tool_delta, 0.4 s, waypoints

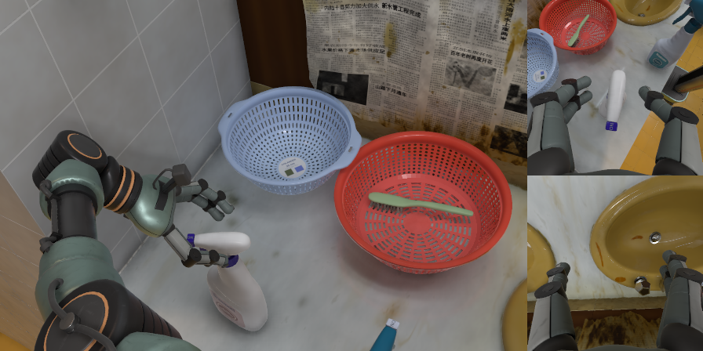R 698 769 208, 0 100 0, -87 0 50, 126, tips 0 -75 146, 12 74 147, -12 74 147. L -149 736 509, 67 74 2, 3 0 -100, 67, tips 0 43 145, 12 -41 147, -12 -41 146. Camera 982, -9 77 64, 99 11 0

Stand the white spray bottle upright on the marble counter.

R500500500500500500500 L533499442500500500503t500502500i500498500m500498500
